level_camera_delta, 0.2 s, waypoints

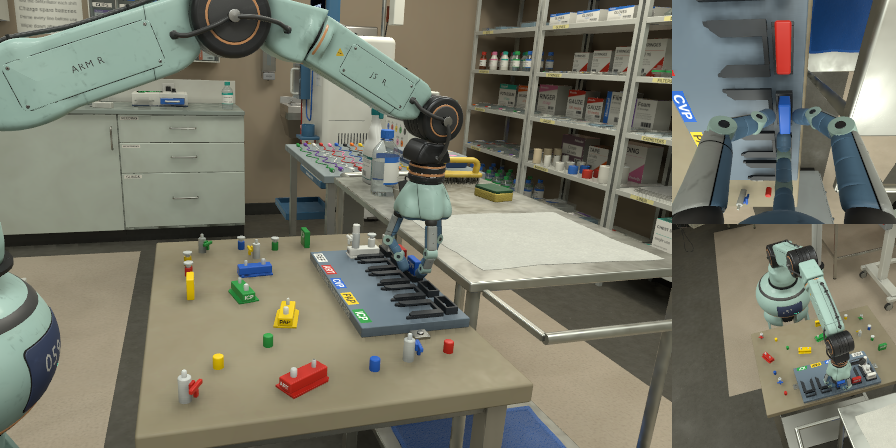R 150 330 894, -2 100 2, 96 3 -27, 24, tips 0 -20 146, 17 10 146, -17 10 146. Base. Camera 374, 1 28 96, 100 -4 0

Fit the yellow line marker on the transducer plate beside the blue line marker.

R500499500500500500501t500500501i500501500m499500500 B500500500
